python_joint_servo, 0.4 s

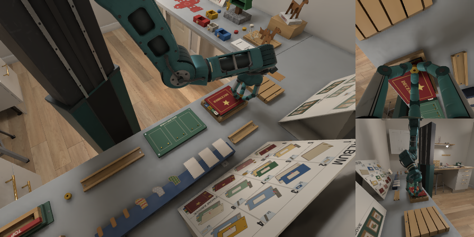R joints -42 18 75 34 -74 118, 365 336 56, 0 -1 -100, 18 -98 1, 14, tips 0 -15 152, 13 7 152, -14 8 153. Torso joints 836. Base. Camera 367 -233 607, -28 50 -82, 88 47 -1
arm.servo_j([-0.734, 0.315, 1.315, 0.602, -1.285, 2.053])
arm.gripper.move(0.014)
arm.move_thumb(0.000, -0.015, 0.152)
arm.move_index(0.013, 0.007, 0.152)
arm.move_middle(-0.014, 0.008, 0.153)
torso.move(0.836)
base.move(0.000, 0.000, 0.000)

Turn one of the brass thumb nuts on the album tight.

arm.servo_j([-0.836, 0.220, 1.454, 0.154, -0.996, 2.901])
arm.gripper.move(0.000)
arm.move_thumb(0.000, -0.008, 0.148)
arm.move_index(0.000, 0.000, 0.146)
arm.move_middle(-0.001, 0.001, 0.146)
